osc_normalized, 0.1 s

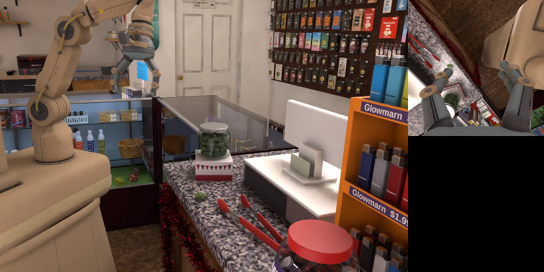R 58 -297 294, -30 -5 -95, -21 98 2, 78, tips 0 -47 122, 10 45 123, -10 45 123. Camera -626 -807 423, 87 41 -28, 43 -90 1

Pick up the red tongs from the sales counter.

[-0.029, -0.138, -0.072, -0.019, 0.081, 0.092, -0.28, 0.000, 0.049, 0.000, 0.000, -0.059, -0.003, 0.000, -0.059, -0.003]
